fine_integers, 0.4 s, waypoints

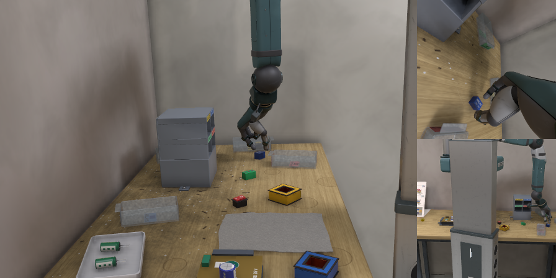R 357 -388 38, -24 -31 -92, 93 -35 -12, 19, tips 15 23 124, 15 71 126, 6 44 75. Base. Camera -73 813 386, 43 -87 -24, -90 -43 -6
35703,-38757,3776,24210,17173,-5812,1919,1526,2296,12417,1524,7053,12570,614,4378,7451,0,0,0

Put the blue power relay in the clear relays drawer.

35722,-38747,1815,24191,17178,-5781,1206,1526,2697,12417,1529,6464,12464,605,4399,7464,1,0,-4
